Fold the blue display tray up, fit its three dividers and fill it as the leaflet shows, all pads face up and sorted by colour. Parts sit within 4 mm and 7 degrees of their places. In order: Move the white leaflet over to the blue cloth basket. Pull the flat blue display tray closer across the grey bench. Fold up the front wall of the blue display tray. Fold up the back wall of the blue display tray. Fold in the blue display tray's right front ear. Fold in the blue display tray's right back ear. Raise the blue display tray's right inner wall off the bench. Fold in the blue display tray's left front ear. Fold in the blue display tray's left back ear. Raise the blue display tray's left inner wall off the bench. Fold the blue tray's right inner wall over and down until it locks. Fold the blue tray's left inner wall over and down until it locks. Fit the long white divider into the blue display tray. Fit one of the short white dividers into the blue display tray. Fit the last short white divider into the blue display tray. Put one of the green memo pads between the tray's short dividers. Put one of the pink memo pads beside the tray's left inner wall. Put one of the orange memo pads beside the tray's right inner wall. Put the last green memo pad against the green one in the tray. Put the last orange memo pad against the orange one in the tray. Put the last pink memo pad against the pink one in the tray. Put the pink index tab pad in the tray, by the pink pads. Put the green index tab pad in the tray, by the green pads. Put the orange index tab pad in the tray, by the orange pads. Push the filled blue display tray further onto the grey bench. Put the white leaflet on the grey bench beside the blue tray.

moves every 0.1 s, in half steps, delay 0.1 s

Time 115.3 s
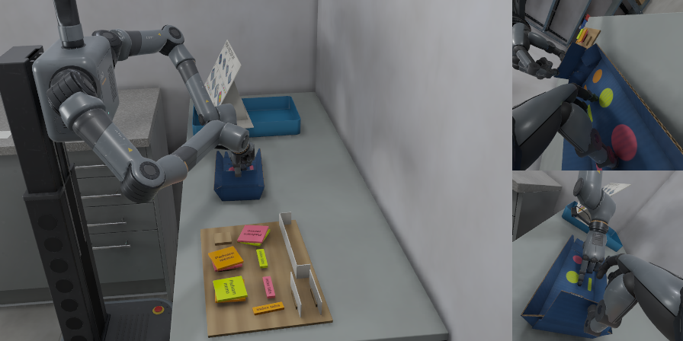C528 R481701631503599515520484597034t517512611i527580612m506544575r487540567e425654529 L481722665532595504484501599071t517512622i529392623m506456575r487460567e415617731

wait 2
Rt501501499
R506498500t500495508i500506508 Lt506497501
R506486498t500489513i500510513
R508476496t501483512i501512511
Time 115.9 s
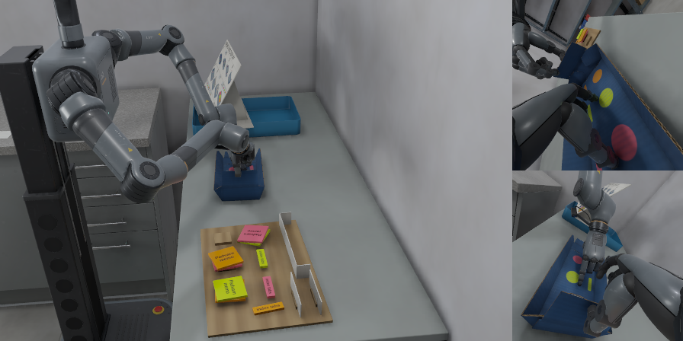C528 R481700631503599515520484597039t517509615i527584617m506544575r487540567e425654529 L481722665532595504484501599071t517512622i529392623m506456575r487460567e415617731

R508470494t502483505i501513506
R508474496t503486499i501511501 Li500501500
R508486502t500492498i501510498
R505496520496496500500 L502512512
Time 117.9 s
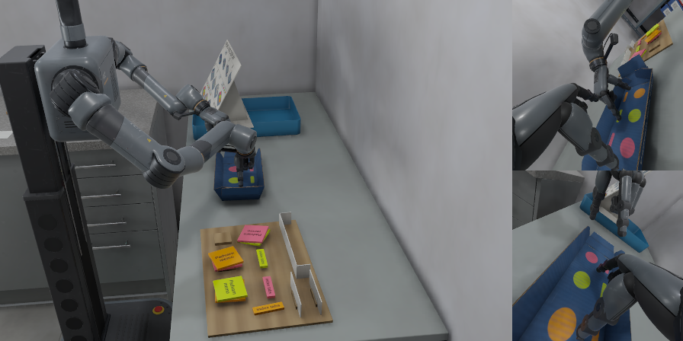C528 R481716647499600501504499600071t517487622i529605623m506544575r487540567e434655549 L463695677542590484432542560071t517513622i529394623m506456575r487460567e351638740

L469492517476464495500
L471492519478468495500
L480496513486480498500
L494500502496492500500
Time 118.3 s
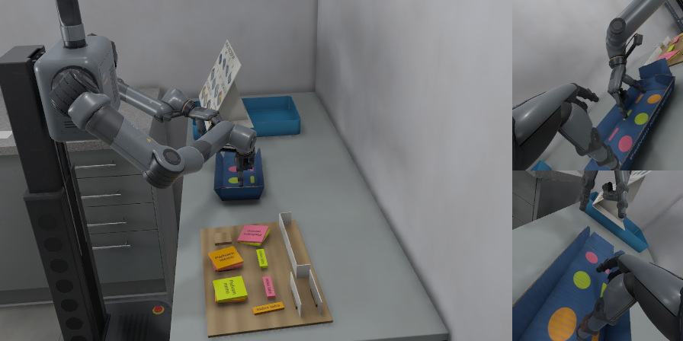C528 R481716647499600501504499600071t517487622i529605623m506544575r487540567e434655549 L457693681548585480422552534071t517513622i529395623m506456575r487460567e332648727

hold
hold
hold
hold
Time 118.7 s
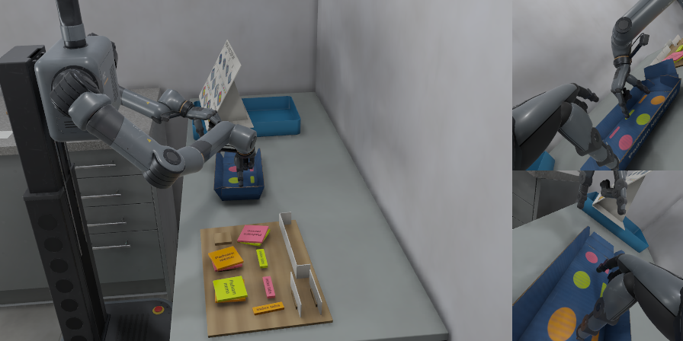C528 R481716647499600501504499600071t517487622i529605623m506544575r487540567e434655549 L457693681549585481421552532071t517513622i529395623m506456575r487460567e332649726

R498500498
R496498498
R494496498
hold
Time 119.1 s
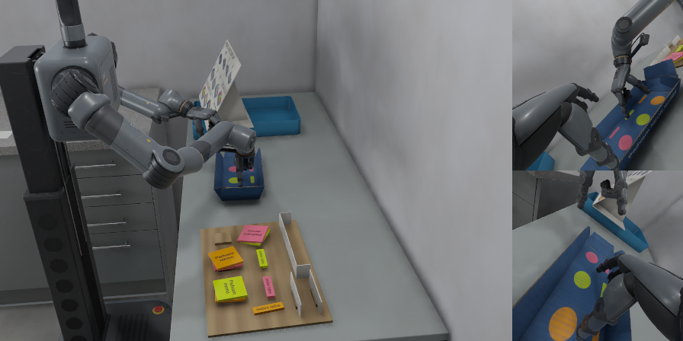C528 R480716646499600501505499600071t517487622i529605623m506544575r487540567e433655548 L457693681549585481421552532071t517513622i529395623m506456575r487460567e332649726

hold
hold
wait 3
R500504502
R500520504
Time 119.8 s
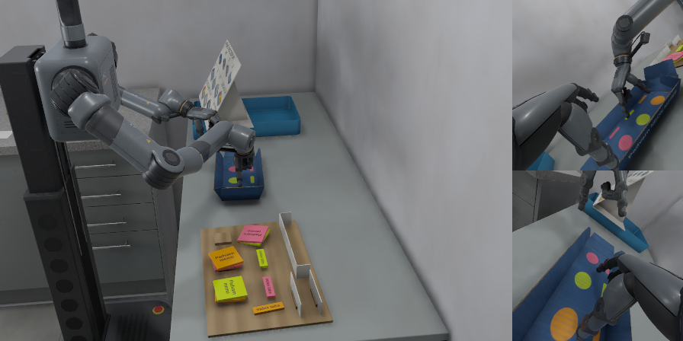C528 R480716646499600501505499600071t517487622i529605623m506544575r487540567e433655548 L457693681549585481421552532071t517513622i529395623m506456575r487460567e332649726

R498536508
R498538506
R500528502
R500516500
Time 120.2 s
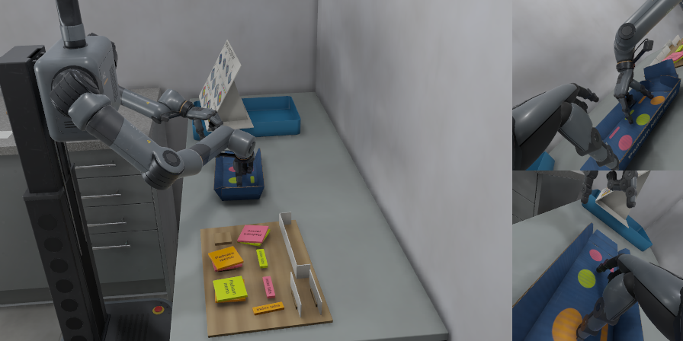C528 R480722648499600501504499600072t517487622i529605623m506544575r487540567e432657551 L457693681549585481421552532071t517513622i529395623m506456575r487460567e332649726

R500512496
R498508488
R493508478
R485508462t500501500
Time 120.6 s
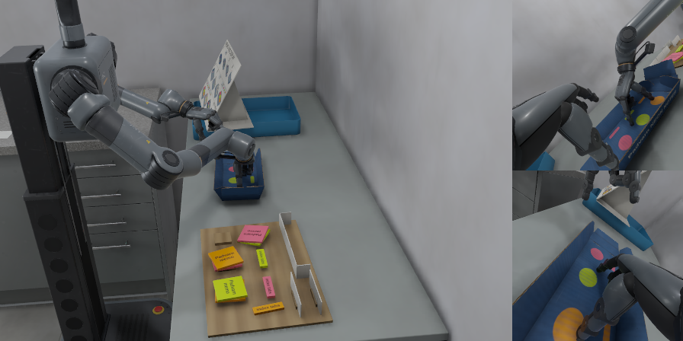C528 R479723647500600501504499600072t517487622i529606623m506544575r487540567e432657549 L456693681549585481421552532071t517513622i529395623m506456575r487460567e332649726

R476506447 L500500498
R468506433i500499500
R466506425i500498500
R464506421i500496501
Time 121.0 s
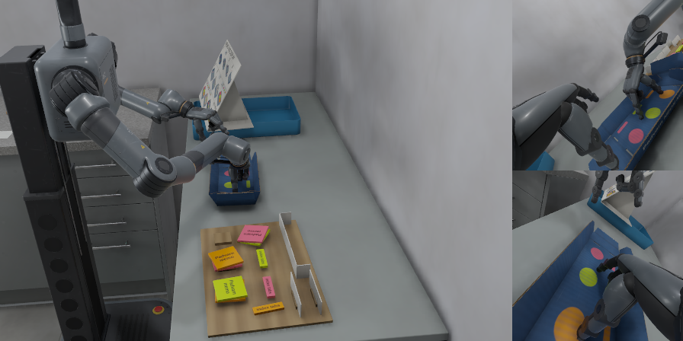C528 R474723635500600501505499600072t516488622i529606623m506544575r487540567e426658536 L456693681549585481421552532071t517513622i529395623m506456575r487460567e332649726

R464508421t501500500i499495502
R468508429t502500500i500493502
R472506439i499492502
R481506457i499491503
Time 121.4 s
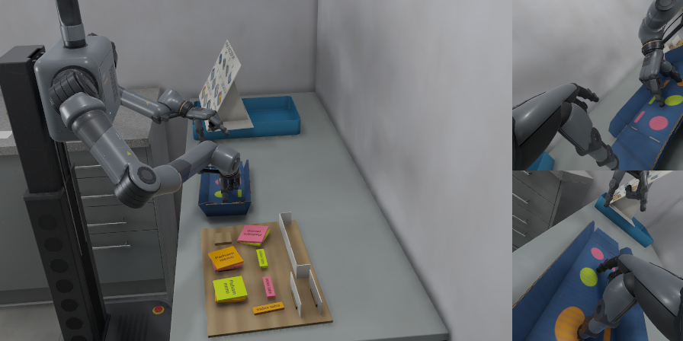C528 R467723620500600501505499600070t516488621i529603624m506544575r487540567e419655523 L456693681549585481421552532071t517513622i529395623m506456575r487460567e332649726

R487508472i499491503
R494508484t501501500i499490503
Rt502502500
Rt502504500
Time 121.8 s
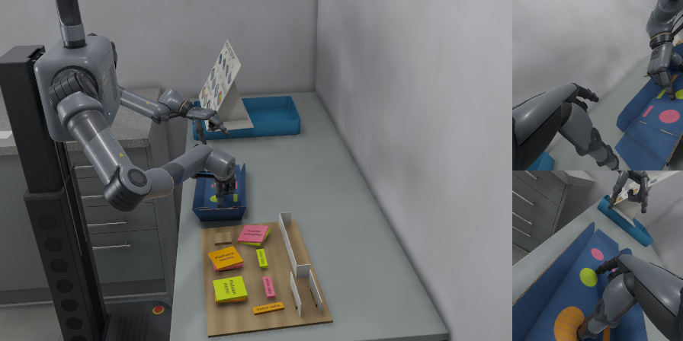C528 R465722616500600502504498600069t517487621i528600625m506544575r487540567e417654520 L456693681549585481421552532071t517513622i529395623m506456575r487460567e332649726

Rt502505501i499492501
Ri499493501
R498508494
R498506496
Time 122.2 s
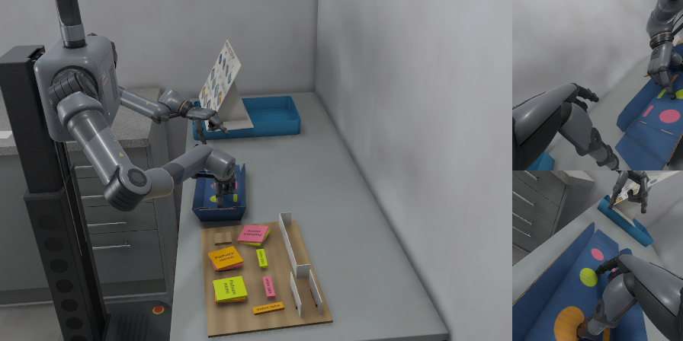C528 R465722616500600502504498600066t518490622i528599625m506544575r487540567e417654520 L457693681549585481421552532071t517513622i529395623m506456575r487460567e332649726

Rt501504501
R498510496i499493501
R498516496
R498524496t500503501i499492502
R498530494
R498534494i499492502
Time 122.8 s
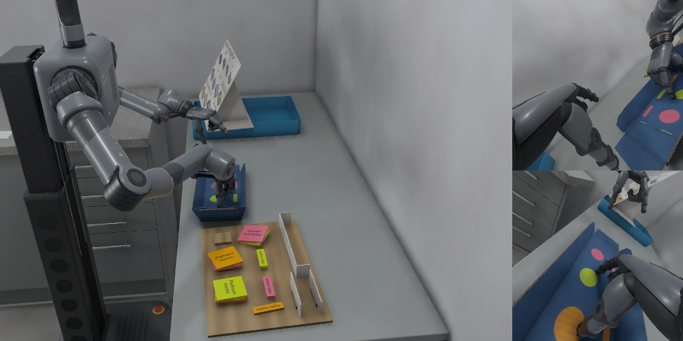C528 R465722616500600502504498600066t518489622i528598625m506544575r487540567e417654521 L456693681549585481421553532071t517513622i529395623m506456575r487460567e332649726

hold
Rt500504501
hold
Rt499503500i499494501
Ri499495501
hold
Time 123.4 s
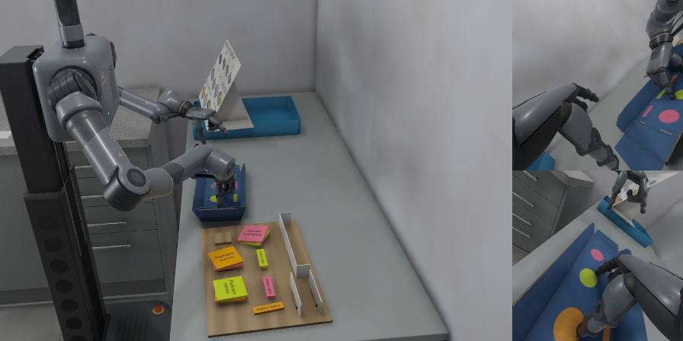C528 R465722616500600503504497600066t518489622i528597626m506544575r487540567e417654521 L456693681549585481421553532071t517513622i529395623m506456575r487460567e332649726

Rt499505501
Ri499496500
hold
hold
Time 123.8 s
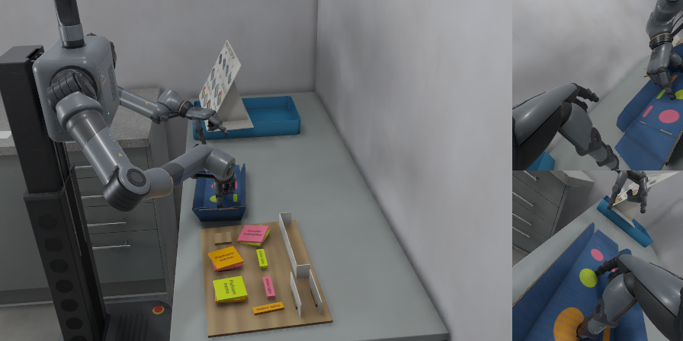C528 R465722616500600503505497600066t518489622i528598625m506544575r487540567e417654521 L456693681549585481421553532071t517513622i529395623m506456575r487460567e332649726

hold
Rt499504501
Ri499494502
Ri499493502
Rt498503500
Ri499493501
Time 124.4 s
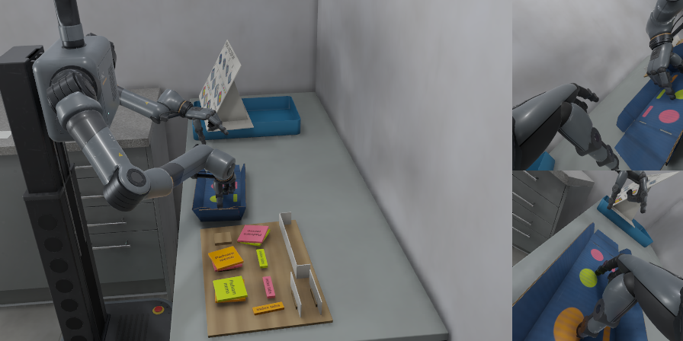C528 R465722616500600503505497600066t518489622i528597626m506544575r487540567e417654521 L456693681549585481421553532071t517513622i529395623m506456575r487460567e332649726

hold
Rt498505501i499494501
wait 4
Rt498504500
hold
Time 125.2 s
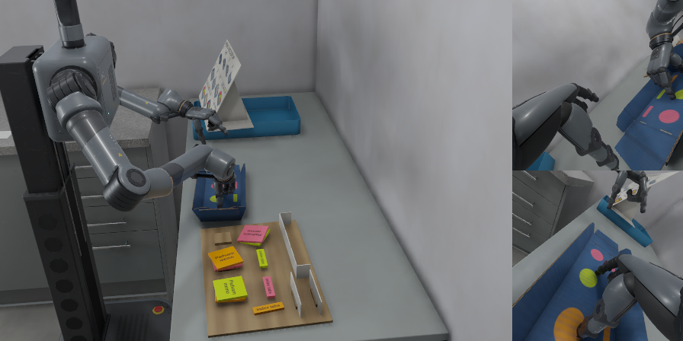C528 R465722616500600503505497600066t517489622i528597626m506544575r487540567e417654521 L456693681549585481421553532071t517513622i529395623m506456575r487460567e332649726

hold
hold
Rt498504501
L504502498
L497508478
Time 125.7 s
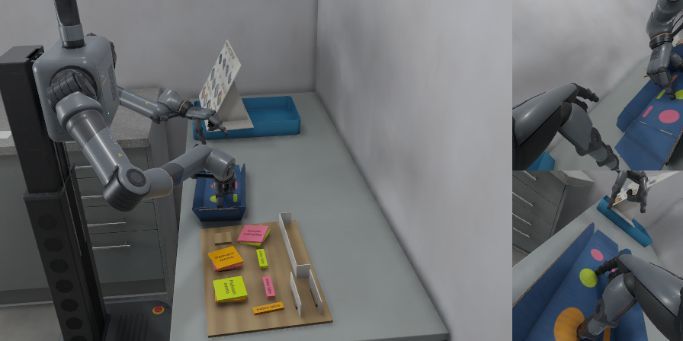C528 R465722616500600503505497600066t517488621i528597626m506544575r487540567e417654521 L456693681549585481421553532071t517513622i529395623m506456575r487460567e332649726

L491516456e491522476
L486518446e489526470
L484520444500502502500e487528464
L484520442
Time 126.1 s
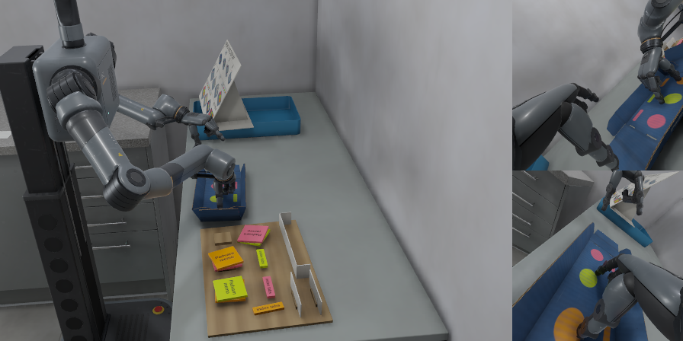C528 R465722616500600503505497600066t517488622i528597626m506544575r487540567e417654521 L452696670549585481421552533071t517513622i529395623m506456575r487460567e329655719

L486520446500502502500
L497532466
Ri500495501 L510548490500502500500
L518554501
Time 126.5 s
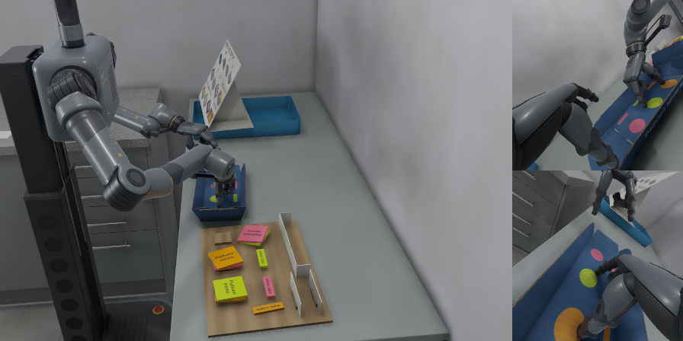C528 R465722616500600503505497600066t517489622i528597626m506544575r487540567e417654521 L450703662548585480422552534071t517513622i529395623m506456575r487460567e328660712

L520552501
L526534501
L532516501
L538504499
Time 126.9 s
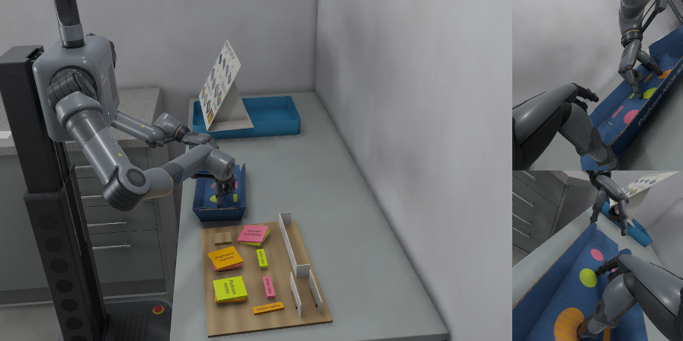C528 R465722616500600503505497600066t517489622i528597626m506544575r487540567e417654521 L455710662548585480422552534071t517513622i529395623m506456575r487460567e332664710

L540498497
L542496491500500504500
L544496485502500508500t500499500
L543498477506500516500
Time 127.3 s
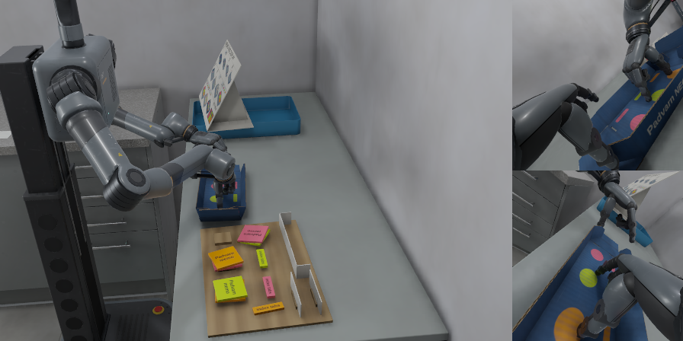C528 R465722616500600503505497600066t517489622i528597626m506544575r487540567e417654521 L463709660546587481420550534072t517514621i529395623m506456575r487460567e341667712

L541500471511500524500
L535502465511500528500
L525502461511500528500
L513500458509500520500t500499500
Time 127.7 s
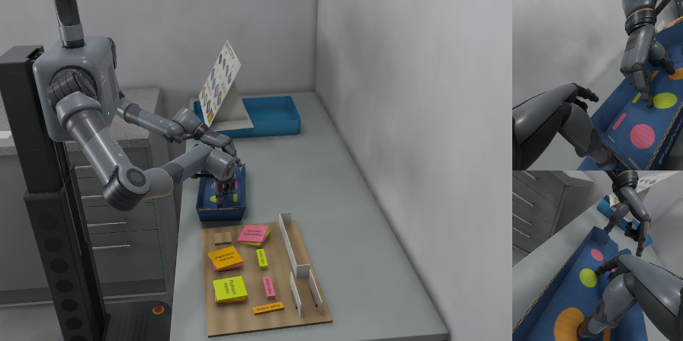C528 R465722616500600503505497600066t517489622i528597626m506544575r487540567e417654521 L469709653529595488413531537071t517513621i529395623m506456575r487460567e359669717

L501500458504500510500
L493502464t500499500
L491502474500500502500t501498500
Ri500495501 L489504482t501497500
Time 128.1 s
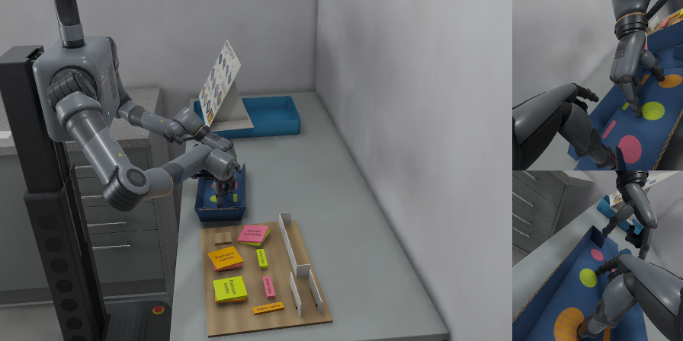C528 R465722616500600503505497600066t517489622i528598626m506544575r487540567e417654521 L467709645525596490411527538070t517512621i529395623m506456575r487460567e362672713

L490504486t501497501
L490504488t501497501
L490504490
L492498492t501499500
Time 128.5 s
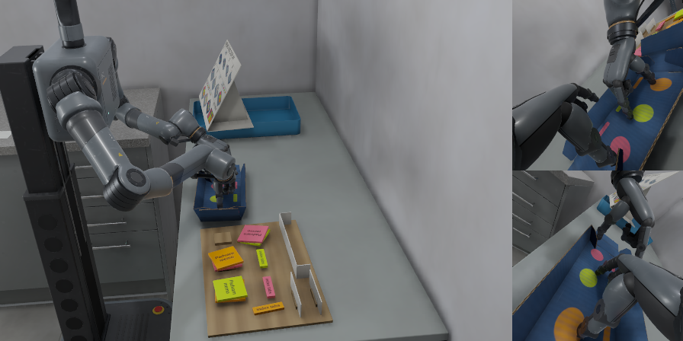C528 R465722616500600503505497600066t517489622i528598626m506544575r487540567e417654521 L463709643525596490411527538066t517508622i529395623m506456575r487460567e359673711

L496486496
Ri499496501 L502470502
L510458512502500504500t500504500
Rt497504500 L523468533506500514500t499505500
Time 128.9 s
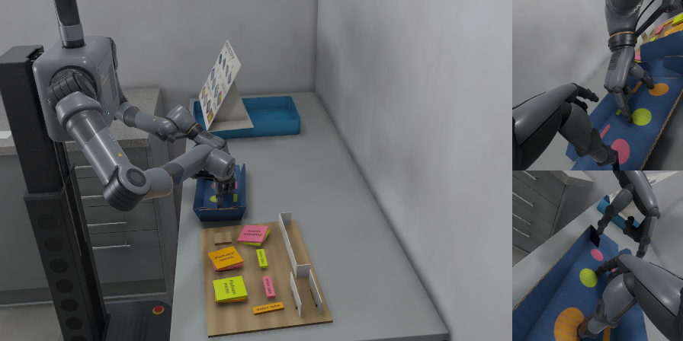C528 R465722616500600502505498600066t517489622i528598626m506544575r487540567e417654521 L462703643524597491411526538067t518509622i529395623m506456575r487460567e360672713

L534484555511500526500
L538496567513500534500e576462550
Ri500496500 L538500571513500536500
L538502573515500536500
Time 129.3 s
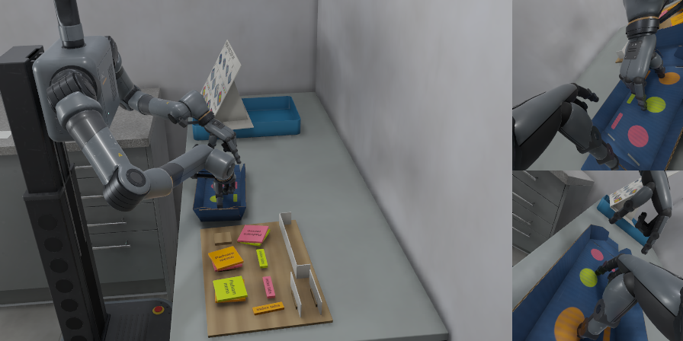C528 R465722616500600502505498600066t517489621i528598626m506544575r487540567e417654521 L468701657502600499408502539071t517513622i529395623m506456575r487460567e375664722

Ri500497501 L536502571515500536500
L536502569515500536500
Ri500496501 L536506567513500534500
Rt498503501 L526522551511500526500
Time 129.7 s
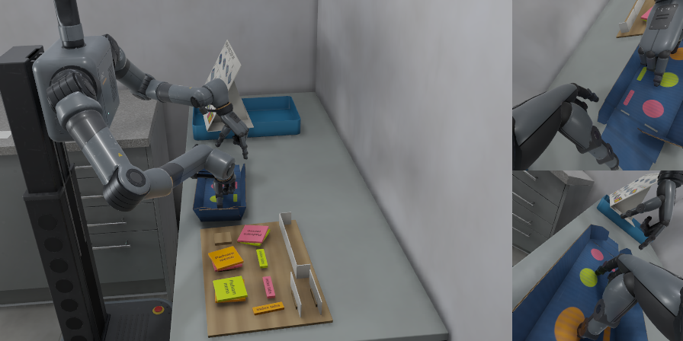C528 R465722616500600502505498600066t517489621i528598626m506544575r487540567e417654521 L474701672476597510411474537071t517513622i529395623m506456575r487460567e389657725

L511542534506500516500
L500552516
L494554504502500502500
L486538498
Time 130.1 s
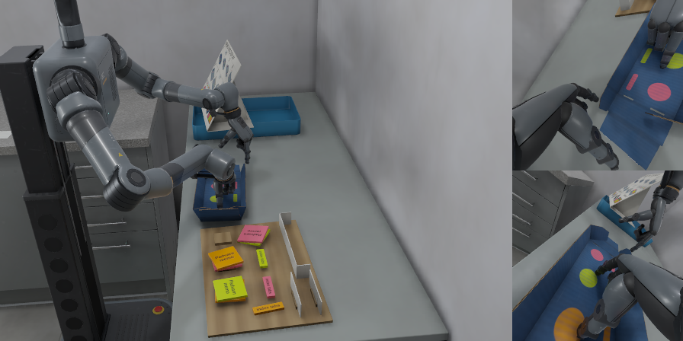C528 R465722616500600503505497600066t517489622i528597626m506544575r487540567e417654521 L473710677469594513413467536071t517513622i529395623m506456575r487460567e390658724

Rt498504501 L478518497
Rt498504500 L472506497
L470500493
L468496489
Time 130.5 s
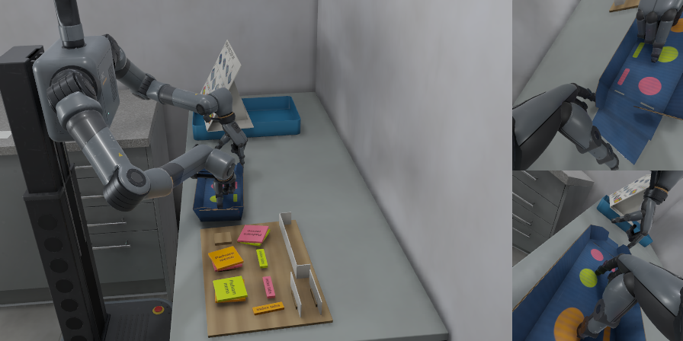C528 R465722616500600502505498600066t517489621i528598625m506544575r487540567e417654521 L467712676470594514413467536071t517513622i529394623m506456575r487460567e384659726

L468494485498500500500
Ri500496501 L473494477496500496500
Ri500495501 L479494469496500494500i500501500
L485496462496500492500
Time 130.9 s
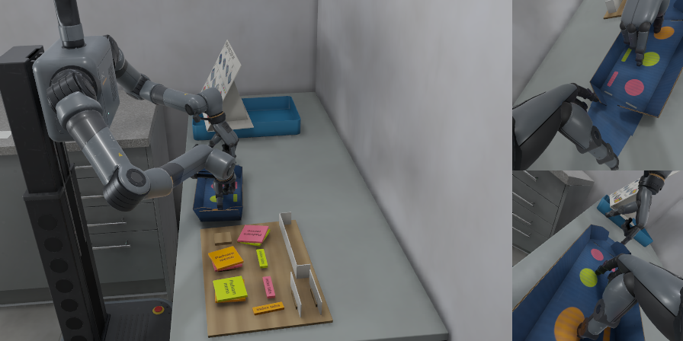C528 R465722616500600502505498600066t517489621i528598625m506544575r487540567e417654521 L460710671473596512412470537071t517513622i529395623m506456575r487460567e379659727

L495496460498500492500i500501500
L507498460498500496500i500502501
L515498460i500503501
Ri500494501 L519502469i500505501
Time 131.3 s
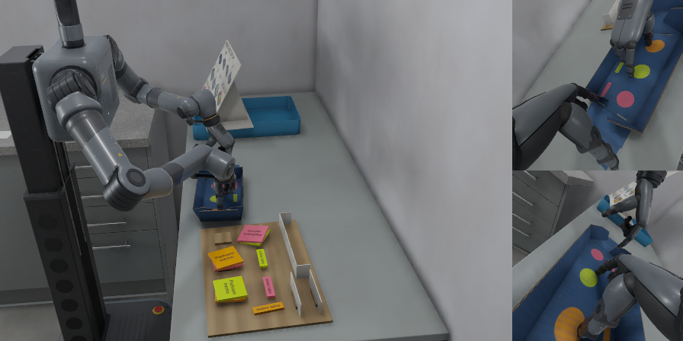C528 R465722616500600502505498600066t517489621i528598625m506544575r487540567e417654521 L460709662477597510411475537069t517513622i529397624m506456575r487460567e380662723

L521504479500502500500i500505501
L522504485i500504501
L524504489i500503501
Ri499493502 L522504489i500502501
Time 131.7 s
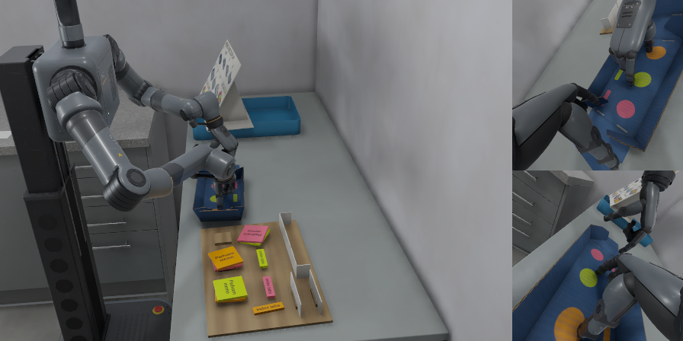C528 R465722616500600502505498600066t517489621i528598625m506544575r487540567e417654521 L463709658477597510411475538066t517513622i528403625m506456575r487460567e384664720

L522504491i500502501
L518494495
L512480500i500501500
Ri499494501 L506462502i501494499
